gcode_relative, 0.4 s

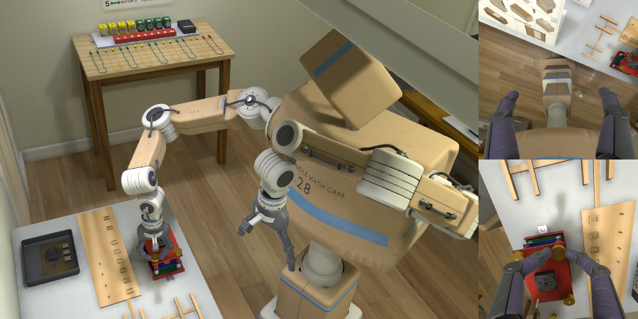R 315 -399 914, 0 0 -100, 80 -60 0, 19, tips 0 -18 145, 0 18 146. L 284 -21 1233, 0 0 -100, 0 -100 0, 126, tips 0 75 146, 0 -74 147. Base. Camera 915 409 2095, -60 -50 -62, -67 74 5

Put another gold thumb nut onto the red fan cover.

T1 G91 G1 X-0.4 Y-0.7 Z-0.1 A0.1 B0.1 C28.9 S27.8
T1 M100 (thumb) 0.0 -11.7 2.9
T1 M100 (index) 0.0 16.8 4.6
